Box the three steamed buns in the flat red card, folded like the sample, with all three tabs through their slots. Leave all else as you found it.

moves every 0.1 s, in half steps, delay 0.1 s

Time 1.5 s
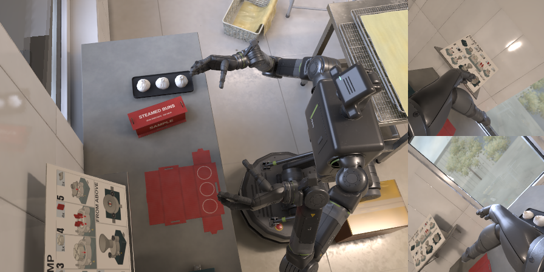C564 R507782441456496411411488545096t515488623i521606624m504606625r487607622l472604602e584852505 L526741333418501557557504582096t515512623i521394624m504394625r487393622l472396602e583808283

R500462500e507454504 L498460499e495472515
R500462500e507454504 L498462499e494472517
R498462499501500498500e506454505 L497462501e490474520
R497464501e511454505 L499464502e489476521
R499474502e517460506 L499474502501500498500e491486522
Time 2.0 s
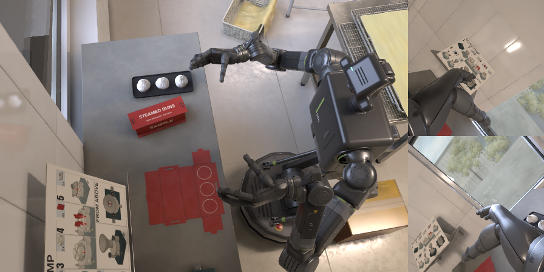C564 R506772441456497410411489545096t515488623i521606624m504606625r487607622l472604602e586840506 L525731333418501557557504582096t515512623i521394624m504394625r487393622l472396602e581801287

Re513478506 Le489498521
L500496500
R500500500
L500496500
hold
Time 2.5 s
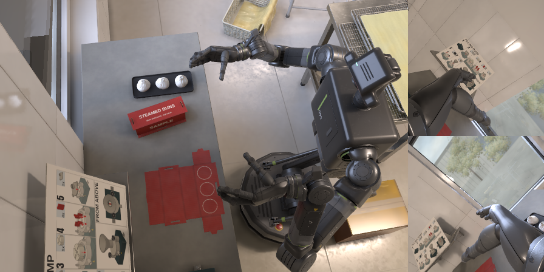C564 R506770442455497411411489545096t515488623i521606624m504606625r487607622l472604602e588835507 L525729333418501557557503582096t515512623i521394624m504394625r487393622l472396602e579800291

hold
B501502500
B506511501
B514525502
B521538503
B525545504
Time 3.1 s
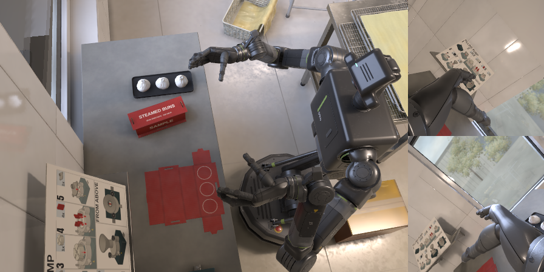C564 R505770439456496410411489545096t515488623i521606624m504606625r487607622l472604602e585835502 L524728330417501556557504582096t515512623i521394624m504394625r487393622l472396602e578800286

B526547504
B524542503
B518532502
B510518502
hold
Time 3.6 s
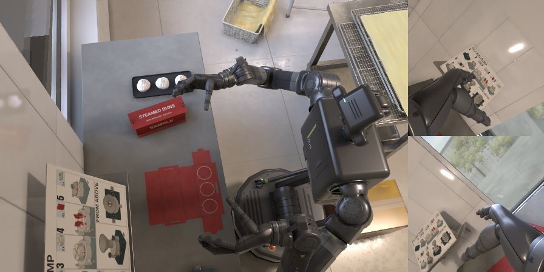C564 R492770409457498410410489543096t515488623i521606624m504606625r487607622l472604602e574835478 L513730300417501556556502583096t515512623i521394624m504394625r487393622l472396602e569800262

hold
hold
hold
hold
hold
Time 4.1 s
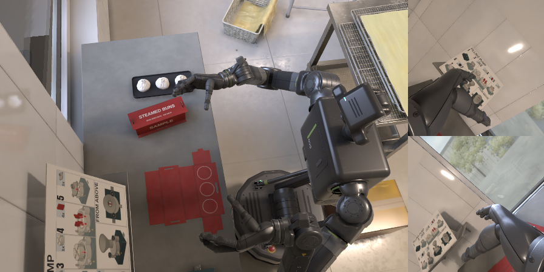C564 R493770411457497410410489543096t515488623i521606624m504606625r487607622l472604602e573835477 L514729303417501555555503583096t515512623i521394624m504394625r487393622l472396602e569800261

hold
hold
hold
Lm500501500
Li498500500m500515500r500508501l500501501
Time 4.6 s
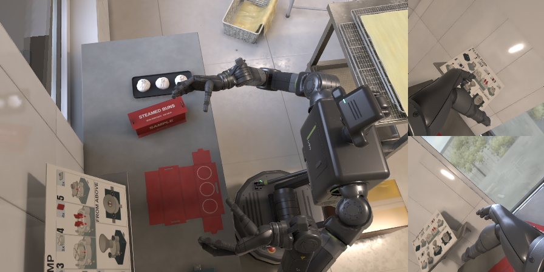C564 R493770410457497410410489543096t515488623i521606624m504606625r487607622l472604602e573835477 L513729301417501555555503583096t515512623i521394624m504394625r487393622l472396602e569800261

Li496500500m500547485r500538496l502520507
Li495500500m501555465r502563471l505552498
Lm502543453r502554450l507563471
Li498500500m502519464r503528451l505542452
hold
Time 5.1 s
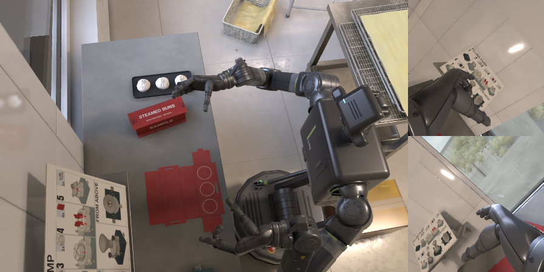C564 R493770410457497410410489543096t515488623i521606624m504606625r487607622l472604602e573835477 L513729301417501555555503583074t515512623i516395624m505451593r489455595l477447601e569800261

Lm501501494l500500482
Lm500500498r500499497
Rm500499500 Lr500500498l501500498
Ri498500500m500485500r500492501l500499501 Lr500500499
Ri496500500m500453485r500462496l502480507
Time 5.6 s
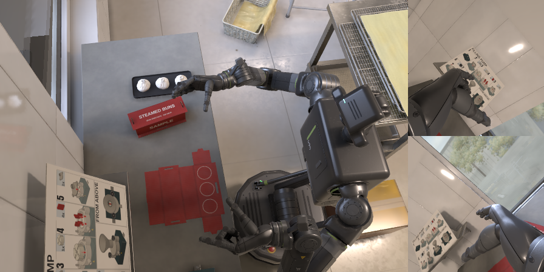C564 R493770410457497410410489543096t515488623i521606624m504606625r487607622l472604602e573835477 L513729301417501555555503583072t515512623i516395624m506456575r490460566l479461560e569800261

Ri495500500m501445465r502437471l505448498
Rm502457453r502446450l507437471
Ri498500500m502481463r502472451l505458452
Rr501495472
Rl500500481
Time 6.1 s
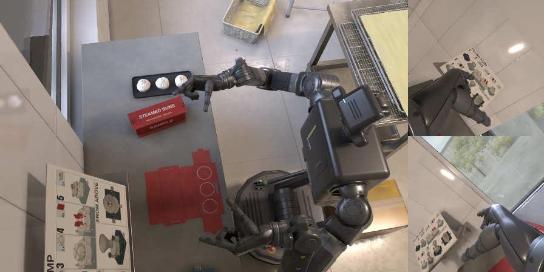C564 R493770410457497410410489543071t515488623i516604624m506544577r489540572l479538570e573835477 L513729301417501555555503583072t515512623i516395624m506456575r490460566l479461560e569800261

Rr500501497l501500496
Rr500500498l501500498
R502498496498498499500
R505496494496494500500
R508494488492492498500
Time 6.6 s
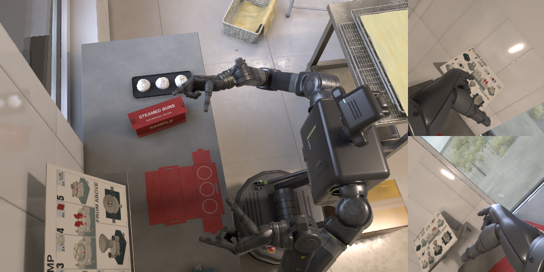C564 R493770409458496409410490542071t515488623i516605624m506543574r490540566l479539560e573835477 L513729301417501555555503583072t515512623i516395624m506456575r490460566l479461560e569800261

R512492484490488497500
R517488479486484497500
R521486477482480496500
R523484476480476495500e499494506
R527478473477472493500e498492508
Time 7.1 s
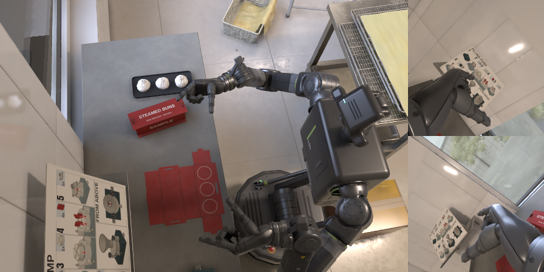C564 R497767404470486406405497531071t515488623i516605624m506543574r490540566l479539560e573835476 L513729301417501555555503583072t515512623i516395624m506456575r490460566l479461560e569800261

R529476474473470491500e497496505
R532472476469468491500e497498501
R536468478466468488500e497498501
R536464482462466486500e497496501
R536460487459462484500e496496503
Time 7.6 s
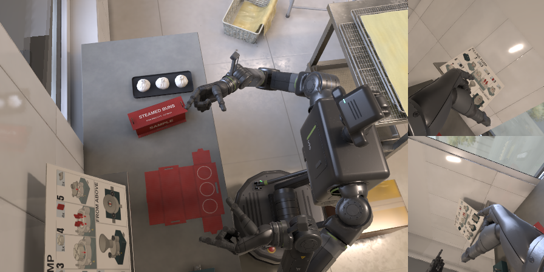C564 R506760398494462408401510503071t515488623i516605624m506543574r490540566l479539560e572834477 L513729301417501555555503583072t515512623i516395624m506456575r490460566l479461560e569800261

R534458495456460480500e496496503
R530454502453460477500e496496503
R526454511450460475500e497498501
R520454519445460471500e497498501
R510456525445460466500e497498501
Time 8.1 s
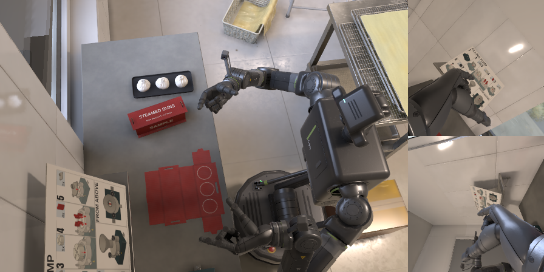C564 R514747399512427433410521461071t515488623i516605624m506543574r490540566l479539560e571834477 L513729301417501555555503583072t515512623i516395624m506456575r490460566l479461560e569800261

R500458531443458463500e496496500
R488466537444460461500e496498500
R477474542442460455500e494500499
R465482543442462451500e495498497
R454494542444462447500
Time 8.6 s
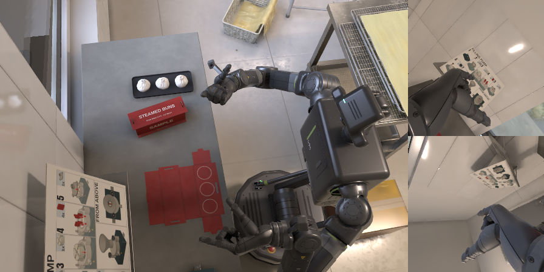C564 R511738410495402480440519422071t515488623i516605624m506543574r490540566l479539560e570833477 L513729301417501555555503583072t515512623i516395624m506456575r490460566l479461560e569800261

R447508539445464444500
R439524532444464438500e496498500
R436536526446466438500e493500496
R433550514450466435500e493500496
R436562504453468432500e495494502
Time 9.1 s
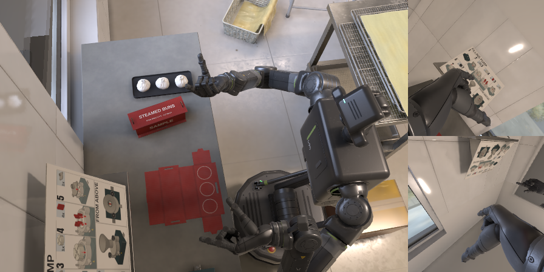C564 R494744420445418517473498404071t515488623i516605624m506543574r490540566l479539560e569832477 L513729301417501555555503583072t515512623i516395624m506456575r490460566l479461560e569800261

R442574496455470429500e496494500
R452586485460470429500e497496501
R461592474461470429500e496496503
R473598464465470427500e495494502
R487600460469472427500e495494502
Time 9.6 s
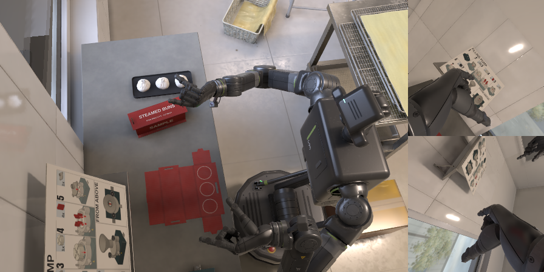C564 R478767416405475518490472405071t515488623i516605624m506543574r490540566l479539560e568831477 L513729301417501555555503583072t515512623i516395624m506456575r490460566l479461560e569800261

R496604458474474427500e495496502
R505604462478476427500e495496502
R515604465483478427500e496496500
R527600464486480428500e496498498
R539592466489480432500e495498497
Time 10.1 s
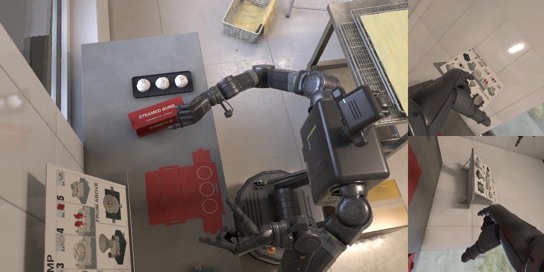C564 R479797405409541496486460409071t515488623i516605624m506543574r490540566l479539560e567830477 L513729301417501555555503583072t515512623i516395624m506456575r490460566l479461560e569800261

R546584469493478434500e495500497
R547580481496480436500e495500497
R542580496500484437500e495502493
R534576512506488443500e496504491
R528566521508490448500e495506488
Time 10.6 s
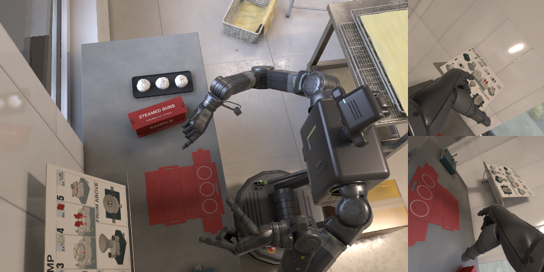C564 R491822400447583482479466408071t515488623i516605624m506543574r490540566l479539560e566831476 L513729301417501555555503583072t515512623i516395624m506456575r490460566l479461560e569800261

R524556523507492454500e496506487
R525546521506492461500e496506489
R526538520505490467500e496504491
R525528517505490471500e496504491
R522520513503492477500e496504491
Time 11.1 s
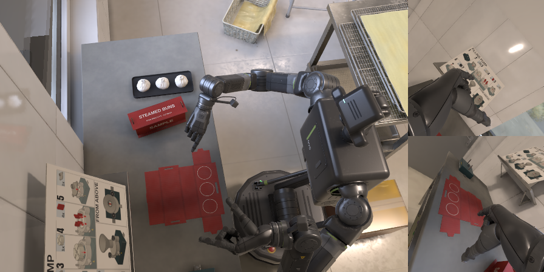C564 R499835405482597484477480405071t515488623i516605624m506543574r490540566l479539560e565832474 L513729301417501555555503583072t515512623i516395624m506456575r490460566l479461560e569800261

R519514512503492481500e496502494
R515512510501494485500e498502495
R510506507500496491500
R505504503500498496500
R504500502
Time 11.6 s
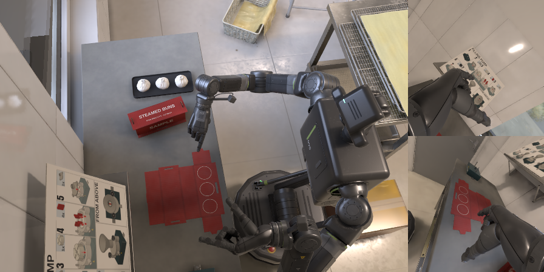C564 R503839408496599484480484403071t515488623i516605624m506543574r490540566l479539560e565833472 L513729301417501555555503583072t515512623i516395624m506456575r490460566l479461560e569800261

hold
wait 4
R502496501
hold
hold
hold
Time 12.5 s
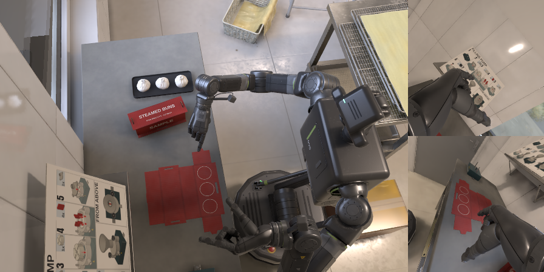C564 R504839408497599484480484403071t515488623i516605624m506543574r490540566l479539560e565833472 L513729301417501555555503583072t515512623i516395624m506456575r490460566l479461560e569800261

R501508498t500504501i500497501 L501514507494504499500t500496501i500503501
R500516496t500509501i500491501 L502532514485510499500t500491501i500509501
R498522495t500511501i500489501 L502550523476516499500t500489501i500511501
R498520495t500512500i500488500 L504560529471520499500t500488500i499512500
R498520495t500511496i499488491 L504566533470522498500t500489496i499512491
R497520496t500512489i500487485 L502568532467522499500t500488489i500513485
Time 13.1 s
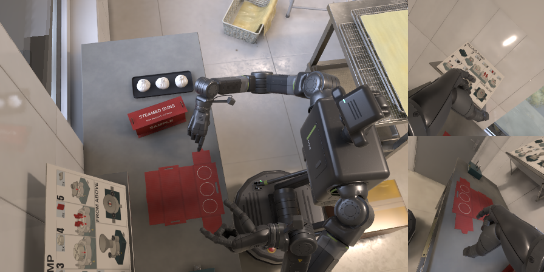C564 R503843407497599484480484403054t515499624i516593625m506543574r490540566l479539560e566834471 L513739306423511562563514576054t515501624i515406625m506456575r490460566l479461560e575807259

R497520496t501512483i501489484 L502568532467522499500t500488483i501511484
R497520496501500498500t500508486i501490490 L501568534468522497500t500492486i501510490
R498522495t500510491i501489496 L503568535468522497500t501490491i502511496
R496522496t501511497i501490499 L501568534468522497500t501489497i501510499
R497522496t501510499i500495500 L501568534468522497500t501490499i500505500
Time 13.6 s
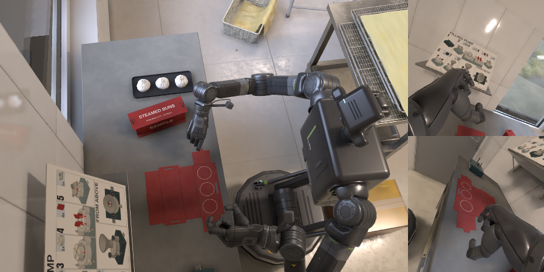C564 R502848406498599485480485403027t516516607i516574608m506543574r490540566l479539560e567836470 L514758314436531570577532555027t516484607i516426608m506456575r490460566l479461560e588817257

R497518496t500502500i500498500 L501566534470522498500t500498500i500503500
R499512497t500499500i500499500 L501568534469522500500t500501500i500501500
Rt500498500 L500570536467522499500t500502500
Rt501500500 L502568537468522497500t501500500
Rt500502499i500497499m500500499r500500499l500500499 L502568537468522497500t500498499i500503499m500500499r500500499l500500499
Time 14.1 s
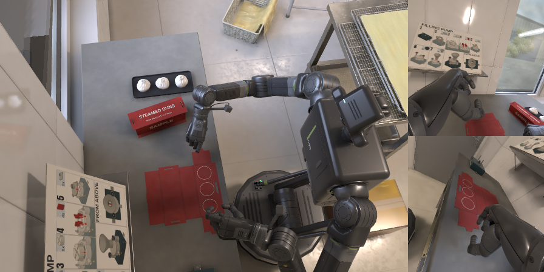C564 R502853405498599485480485403017t517523606i517568608m506543574r490540566l479539560e568837469 L515777323450553569585544528017t517477606i517432608m506457574r490460566l479461560e596819255

Rt500502500i500499500m500501500r501500500l500500499 L500568536468522497500t500498500i500501500m500500499r499500500
Rt500502500i500498500r500501500 L500566536468522497500t500498500i500502500
Ri500501500m500500501r500500501l500500501 L500568536468522497500i500499500m500500501
Rt500501500i500501500 L502568537469522500500t500499500i500499500m500500501
L502568537469522500500r501500500
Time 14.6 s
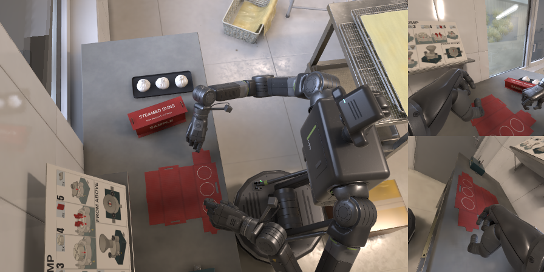C564 R502853405498599485480485403014t517526606i517566608m506544574r490540566l479539559e568837469 L515796332465572559589545498014t517475606i517434608m506457574r489460566l479461559e596818254

L502566537468520497500
L502568537468520497500
L502568537468522497500
L501568538470522498500
L501568538467522499500
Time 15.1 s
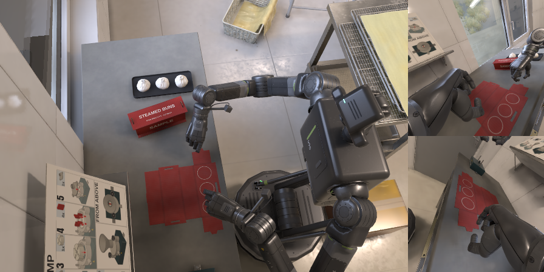C564 R502853405498599485480485403014t517526606i517567607m506543575r490540567l479539560e568837469 L516815341476588542586539468014t517474606i517433608m506457574r490460566l479461559e590820258

L504570538467522499500
L502570537470520498500
L501570534471520499500
L497570532474518498500
L493572523483510498500
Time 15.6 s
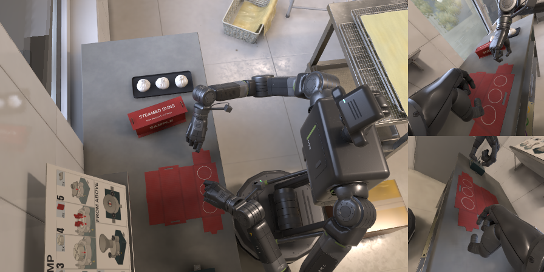C564 R502853405498599485480485403014t517526606i517567607m506543575r490540567l479539560e568837469 L516834350483597520578526443014t517474606i517433608m506457574r490460566l479461559e582823265

L488570516
L488562510
L492544507
L496524503
hold
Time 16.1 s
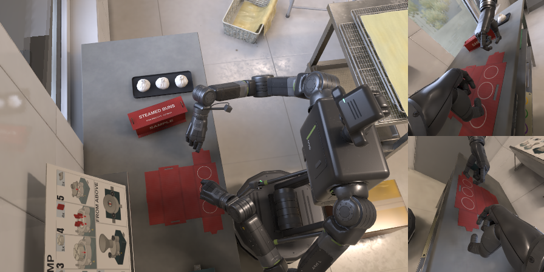C564 R502853405498599485480485403014t517526606i517567607m506543575r490540567l479539560e568837469 L513850354485598513576520438014t517474606i517433608m506457574r490460566l479461559e582828270

hold
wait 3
L501496498
hold
hold
hold
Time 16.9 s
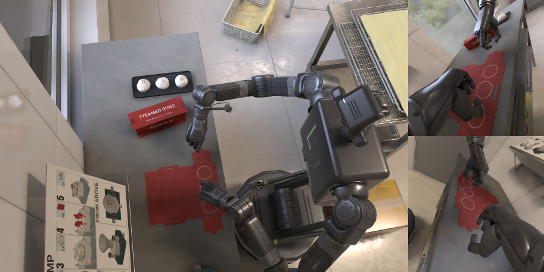C564 R502853405498599485480485403014t517526606i517567607m506543575r490540567l479539560e568837469 L513851354484598513576520438014t517474606i517433608m506457574r490460566l479461559e582829270

L502498501e505510507
Le516534526
Le527554545
L502498501e531562558
L502498501499500502500e532560565
Le531556571
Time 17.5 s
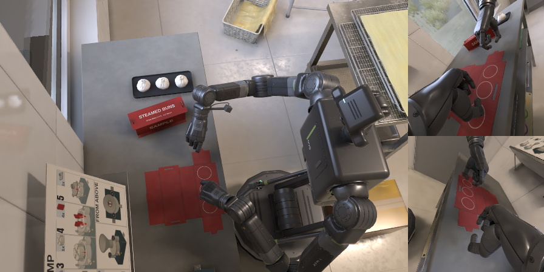C564 R502853405498599485480485403014t517526606i517567607m506543575r490540567l479539560e568837469 L513851354484598513576521438014t517474606i517433608m506457574r490460566l479461559e587838278

L501498498e531552578
Le527546585
Le524538586
Le515522559
hold
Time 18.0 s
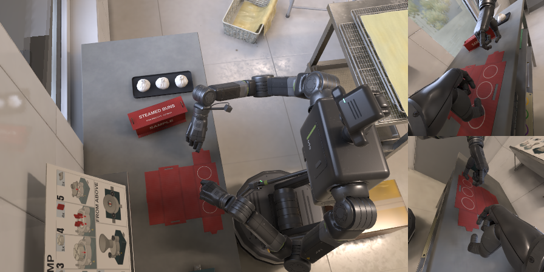C564 R502853405498599485480485403014t517526606i517567607m506543575r490540567l479539560e568837469 L513851354484598513576521438014t517474606i517433608m506457574r490460566l479461559e594850298

hold
hold
Re498492513
Re495476533
R500496500e490460547
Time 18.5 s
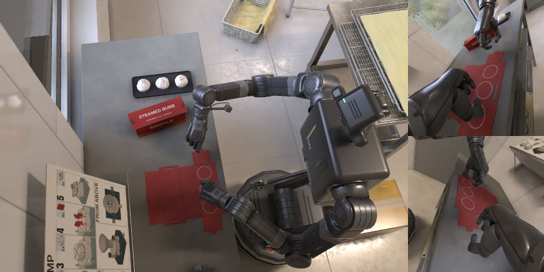C564 R502853405498599485480485403014t517526606i517567607m506543575r490540567l479539560e567836470 L513851354484598513576521438014t517474606i517433608m506457574r490460566l479461559e595851301

Re489454548
Re488452546
Re490452542
hold
hold
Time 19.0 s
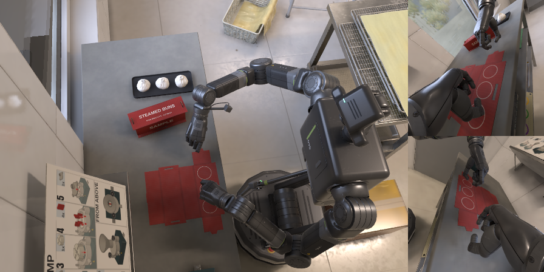C564 R502853405498599485480485403014t517526606i517567607m506543575r490540567l479539560e564825481 L513851354484598513576521438014t517474606i517433608m506457574r490460566l479461559e595852301

hold
hold
R498516490504500502500 L501522494
R497534483506500501500 L500544491
R497538483506500501500 L502544492
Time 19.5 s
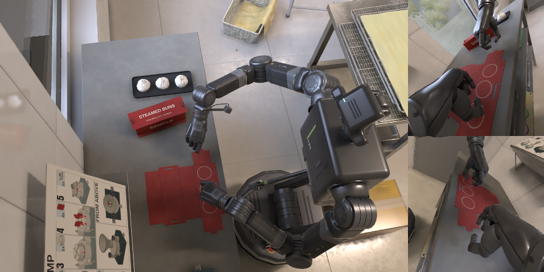C564 R501855404497599486480486403014t517526606i517567607m506543575r490540567l479539560e564824481 L513854354484598513576521438014t517474606i517433608m506457574r490460566l479461559e596852301

R497528487 L500526496
R498518486 L501512498
R501508485
R500506482
R501504480t501500501 Lt501500501
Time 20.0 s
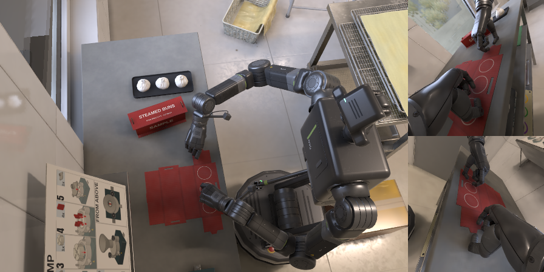C564 R501860401496599488480488403014t516527605i517567607m506543575r490540567l479539560e563826478 L513859353484598513576521438014t516474606i517433608m506457574r490460566l479461559e599852300

R501502485
R502496487t501500501
R503486490 Lt502500501
R503476490
R504464488t502502499
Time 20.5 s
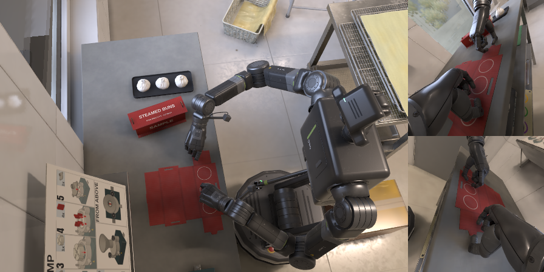C564 R501858399497599489480488403015t516525608i517567607m506543575r490540567l479539560e562827477 L513859353484598513576520438014t516474606i517433608m506457574r490460566l479461559e599852300

R504460482
R506458474t503503499 Lt502500501
R507460468t503503499
R507464463
R510472458t503504498
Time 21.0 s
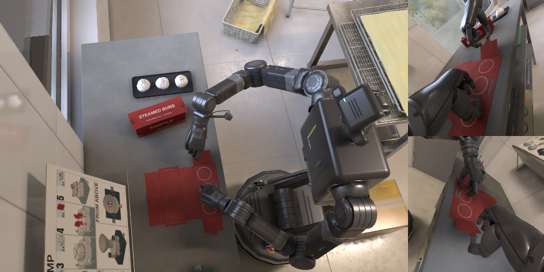C564 R501849395496599488480488403016t516524607i517567607m506543575r490540567l479539560e559824476 L513859353484598513576520438014t517474606i517433608m506457574r490460566l479461559e599852300

R511482452496504500500t503504499 L500506500503500499500
R512492450494508499500
R511502447491510500500
R510510445490512502500t501500503 Lt503500501
R510520445487514503500t500497504
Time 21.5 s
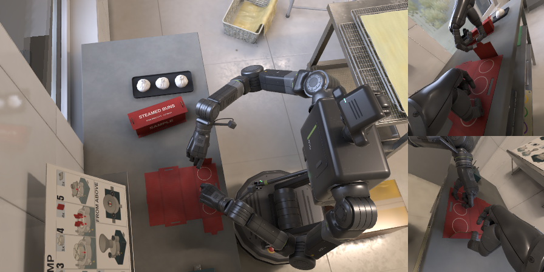C564 R503844383495599484475483405009t520532602i517567607m506543575r490540567l479539560e555826471 L513859353484598513576521438014t517473606i517433608m506457574r490460566l479461559e599852300

R508524444487516504500t499496503
R507530450486518506500t499497502
R507538459486518506500
R505540471488514505500t499498501 Lt501500501
R503536481494508504500t499499500
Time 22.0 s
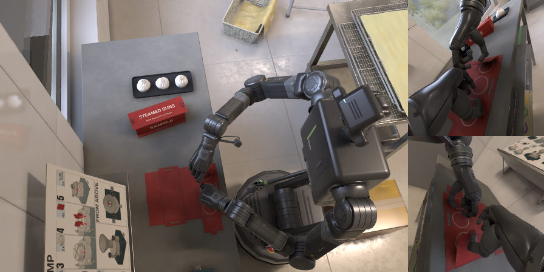C564 R505852370489596474463471412014t518526608i517567607m506543575r490540567l479539560e561835464 L513859353484598513576521438014t518474606i517433608m506457574r490460566l479461559e599852300

R502530492
R502524496t499500499 Lt501501501
R503516499500500500500
hold
hold
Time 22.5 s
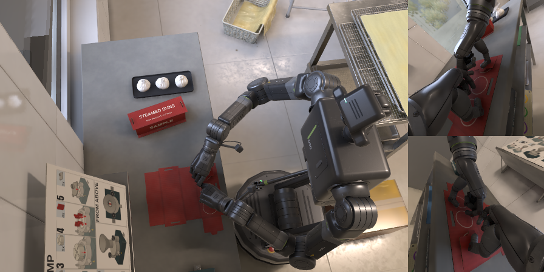C564 R505856369486595472461469413013t517527606i517568608m506543575r490540567l479539560e564838463 L513859353484598513576521438013t517473606i517433607m506457574r490460566l479461559e599852300

Li499499500
Rt500498502 Li499498500
L500496496500502500500
L500480487500504500500t502502501
L502466461500512500500
L506462425499522497500t499500500e486476439
L510470395497528496500t499499499i500501500e494468421
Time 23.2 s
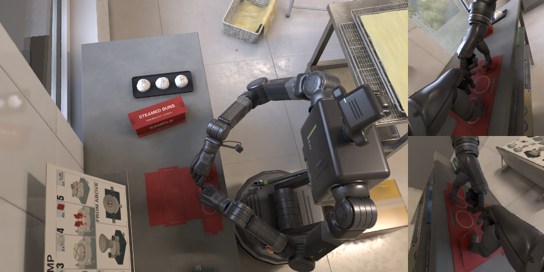C564 R505857369487595472461469413013t517527605i517568608m506543575r490540567l479539560e564838463 L514855350485598513573520435015t519475607i517431608m506457574r490460566l479461559e597851297

Rt501497503 L513484388497526496500e506466420
L511498387497524496500e517468426
L511510387497522496500e523470436
L508524412497518496500
Rt501497503 L501538453496510496500
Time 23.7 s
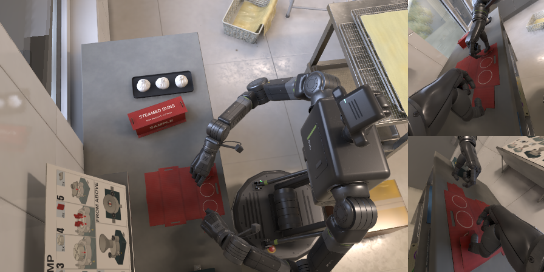C564 R505856369487595473461469413014t517527606i517567608m506543575r490540567l479539560e564838463 L517852322490599514557517420014t518474606i517432608m506457574r490460566l479461559e600843278

L495542488494504495500
L493532505
L494518513
Rt502497504 L494508517
L493504519t500500501
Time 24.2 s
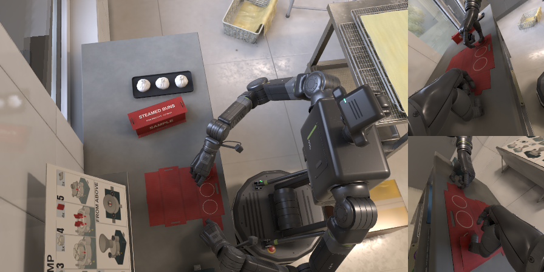C564 R505856369487595472461469413013t517527606i517567608m506543575r490540567l479539560e564838463 L517860317494599511554512417014t517474605i517432608m506457574r490460566l479461559e600842276

L493502514
L496496509t500500502
Rt502496503 L496488507
L496478507
L497466510
